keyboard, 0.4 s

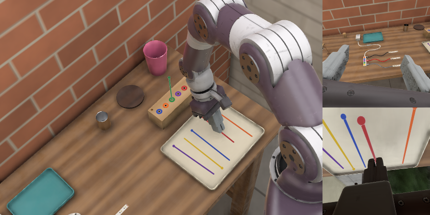R 76 1039 613, 27 92 -30, 67 4 74, 2. L -62 798 88, -64 29 71, 77 27 59, 94. Camera 1098, -7 83 55, 100 8 0

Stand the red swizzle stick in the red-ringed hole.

R> a5 r29 w13 i11 j11 x2
